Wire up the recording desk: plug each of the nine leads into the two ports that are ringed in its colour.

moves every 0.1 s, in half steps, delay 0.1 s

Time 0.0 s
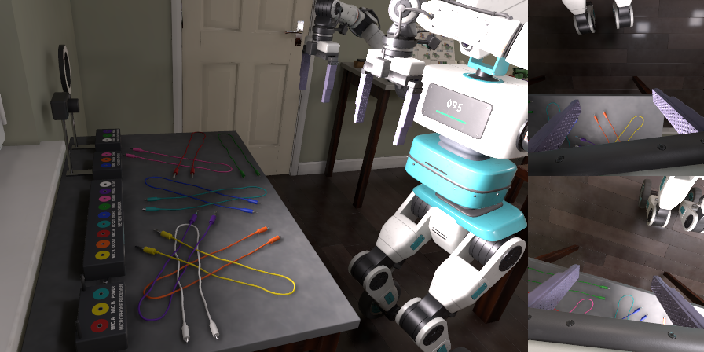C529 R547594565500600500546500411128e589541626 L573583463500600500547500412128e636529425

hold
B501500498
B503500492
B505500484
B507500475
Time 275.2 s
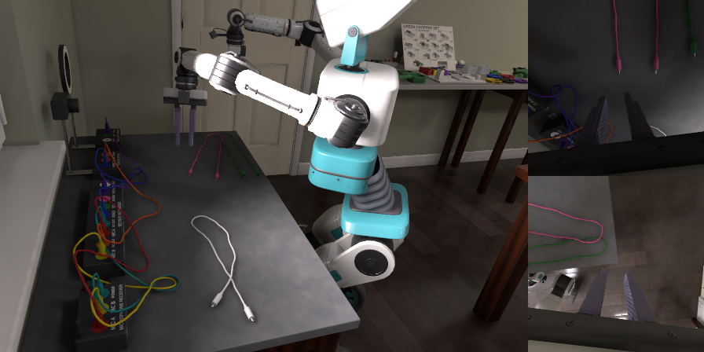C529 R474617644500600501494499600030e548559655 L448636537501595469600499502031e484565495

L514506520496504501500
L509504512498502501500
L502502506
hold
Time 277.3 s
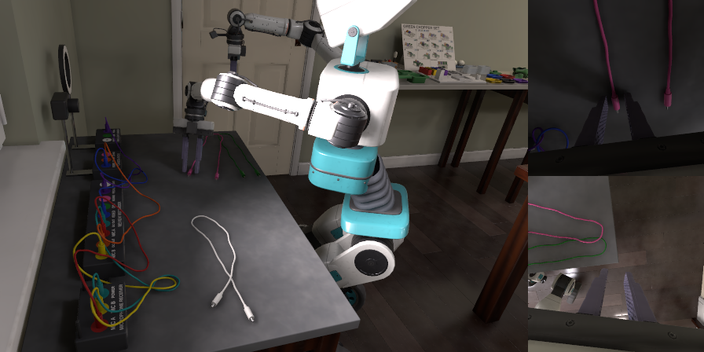C529 R475617644500600501494499600030e548559655 L450663542499594466600500498026e483578501

hold
L499502498
hold
hold
L499484498
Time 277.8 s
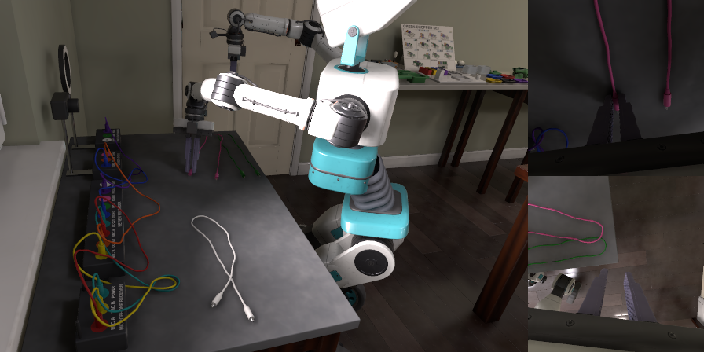C529 R475617644500600501494499600030e548559655 L450663542499594466600500498011e483578501

L497462499
L487438500506492500500
L475428501515482501500
L455428500529470502500
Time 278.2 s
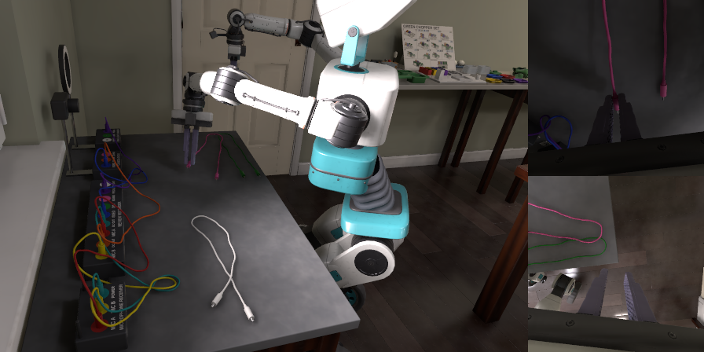C529 R474617644500600501494499600030e548559655 L447652542501596471600501504011e483572497

L441434501538458505500
L436446500541452508500
L436460500541452513500
L437468502540452517500
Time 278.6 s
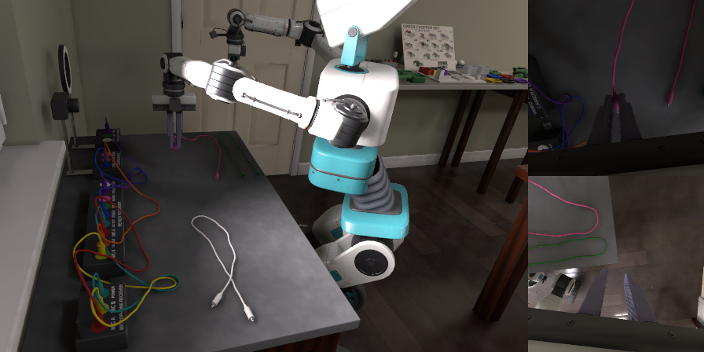C529 R474617644500600501494499600030e548559655 L434639542499600501592501538011e481568482

L437472502540452522500
L436476500537452525500
L436480500534452528500
L436484500531452531500
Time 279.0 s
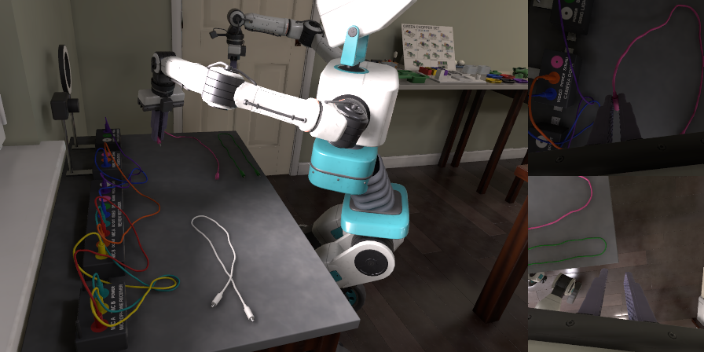C529 R474617644500600501494499600030e548559655 L420634542475594524572501570011e482567466

L436486500528452535500
L436490500524452536500e507484485
L437492502523452539500e503482508
L437496502519452540500e497494527
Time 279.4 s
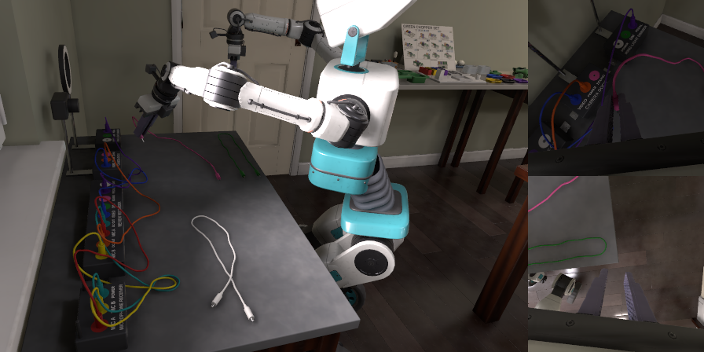C529 R474617644500600501494499600030e548559655 L405632542442577526542501591011e484564462

L436498500515452541500
L432502501510450543500
L430506500506450545500
L434514501503454542500
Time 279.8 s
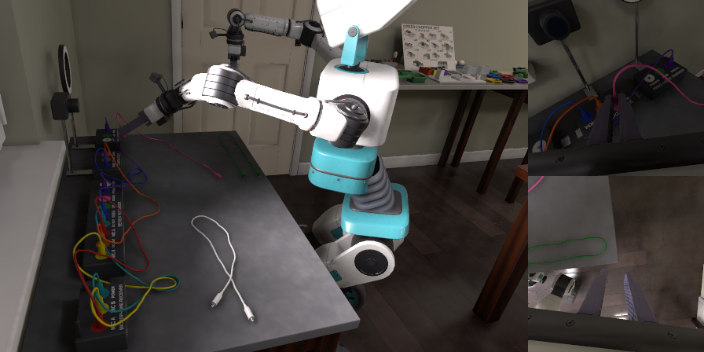C529 R474617644500600501494499600030e548559655 L391632542415553504506501600011e481570477

L440524499501460538500
L457536499500474528500
L471546498499486515500
L483540495500492506500
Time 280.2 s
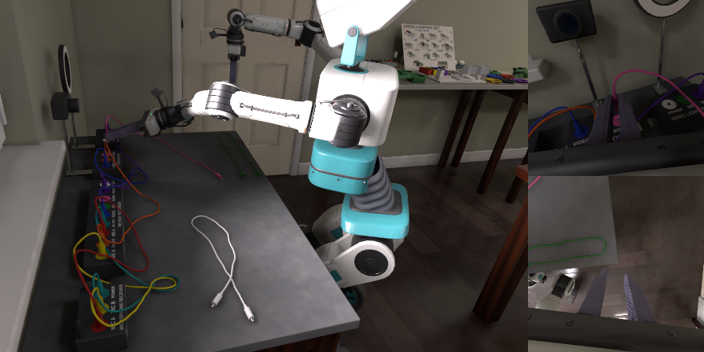C529 R474617644500600501494499600030e548559655 L381640542407535486485500599011e481585495

L495530498
L499514498
hold
L500500500
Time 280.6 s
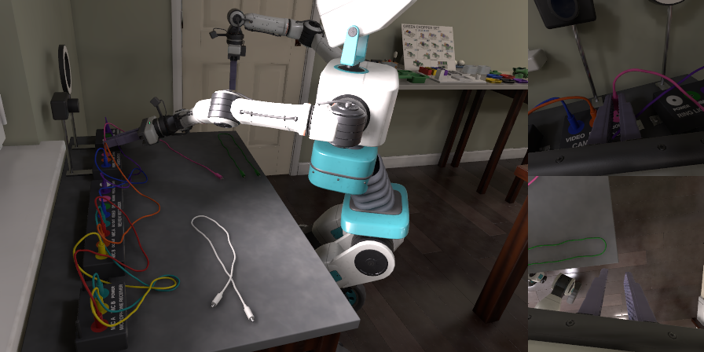C529 R474617644500600501494499600030e548559655 L380644542407534485484500599011e482589496

hold
L500502500
L499506498
L499510498
L499514498
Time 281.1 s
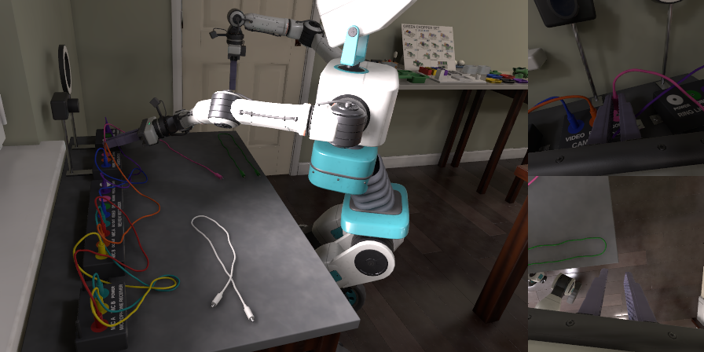C529 R474617644500600501494499600030e548559655 L380645542407534485484500599011e482590497

L502518499
L502522499
L502528499
L503522501
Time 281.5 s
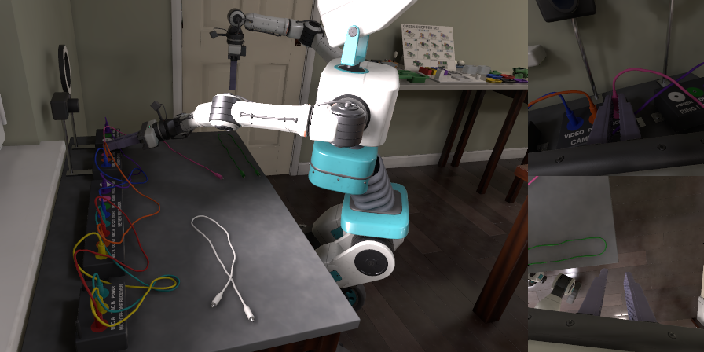C529 R475617644500600501494499600030e548559655 L380647541407533484484500599011e482592497

hold
hold
L503538501
L504554500
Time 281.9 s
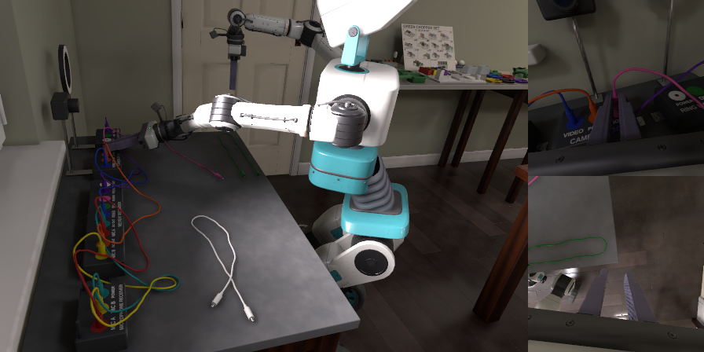C529 R475617644500600501494499600030e548559655 L380647541406531484483500599011e482593498

L504556500
L504550500
L503522501
L501504502
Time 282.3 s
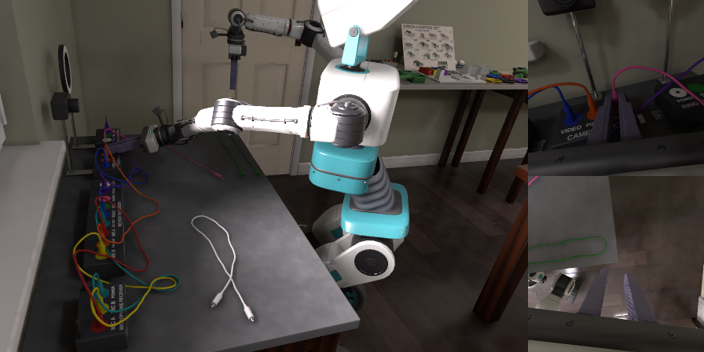C529 R475617644500600501494499600030e548559655 L380649541406531484484500599011e483594498

L501496502e497480497
L501490502
L501494502
L501498502
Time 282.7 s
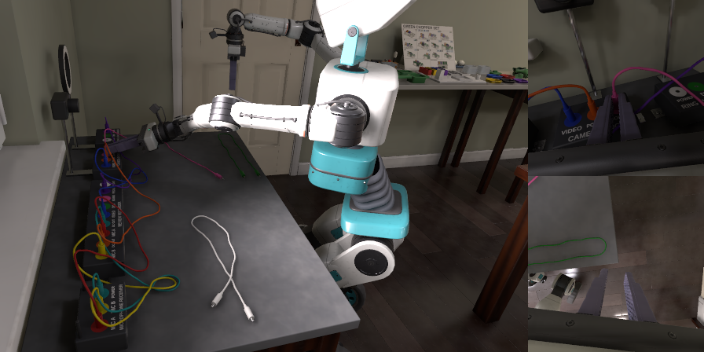C529 R474617644500600501494499600030e548559655 L380650541407535485484500599011e482592498

L501500502
R500500500
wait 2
L501494502
L501490502
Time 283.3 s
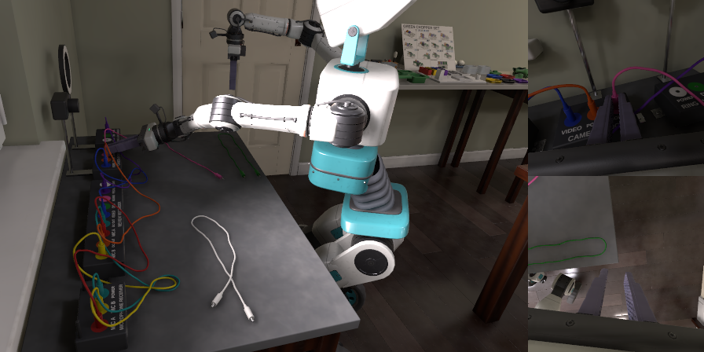C529 R474617644500600501494499600030e548559655 L380650541407534485484500599011e482592498

L501488502
hold
hold
L501500502
L501508502
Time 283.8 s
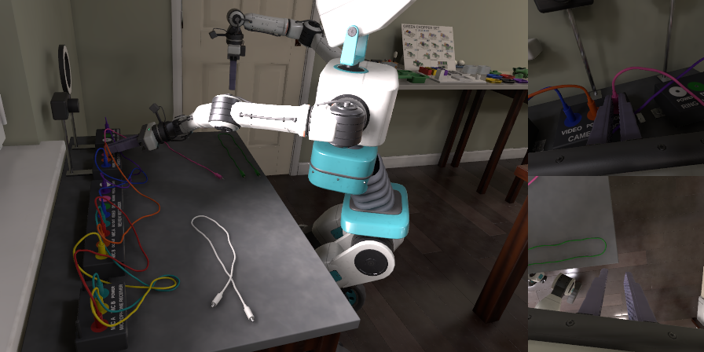C529 R474617644500600501494499600030e548559655 L380650541408535485484500599011e482592498

hold
L501504502
hold
hold
